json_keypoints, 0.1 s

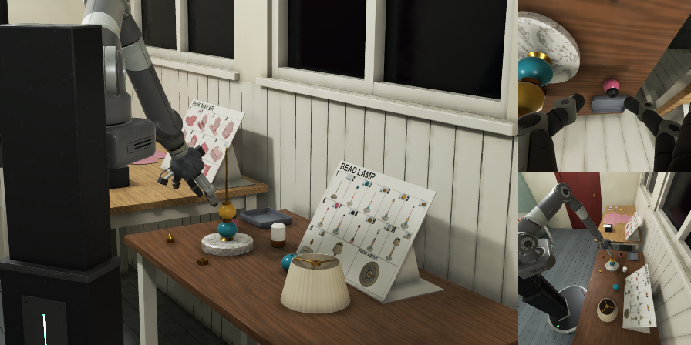R 695 66 139, 50 -19 -84, 53 84 12, 59, tips 0 -42 176, 30 125 157, 0 40 178, -30 125 157. Base. Camera -1377 -1000 749, 90 38 -23, 39 -92 0
{"arm": {"points": [634.7, 89.5, 240.3, 673.6, 33.0, 134.2, 715.6, 99.4, 143.8], "thumb": [0.0, -42.4, 175.9], "index": [30.3, 124.7, 157.0], "middle": [0.0, 40.1, 178.4], "ring": [-30.3, 124.9, 156.7]}, "base": [0.0, 0.0, 0.000]}

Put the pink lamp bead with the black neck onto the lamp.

{"arm": {"points": [685.6, 90.3, 225.8, 720.8, 30.4, 120.2, 767.3, 93.8, 129.5], "thumb": [0.0, -42.2, 176.5], "index": [30.3, 124.7, 157.2], "middle": [0.0, 40.3, 178.4], "ring": [-30.3, 124.7, 156.9]}}
